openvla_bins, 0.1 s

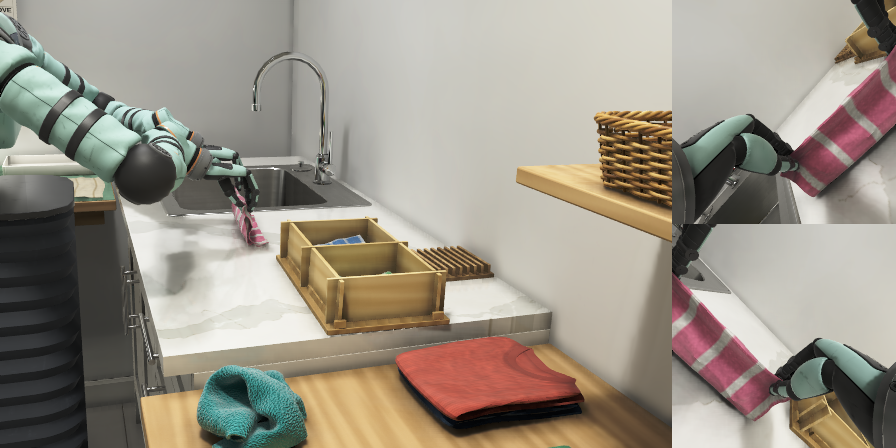R -179 -35 1455, 33 88 35, 91 -40 14, 0, tips 12 32 106, 17 43 106, 3 43 106. L -225 -83 1622, 33 88 33, -92 38 -12, 0, tips 13 -32 106, 17 -44 106, 4 -42 106. Base. Camera 443, 3 -96 -27

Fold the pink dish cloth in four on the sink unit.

122 134 128 129 129 123 1 128 128 128 128 128 128 128 128 128 122 133 128 129 129 123 0 128 128 128 128 128 128 128 128 128 128 128 128
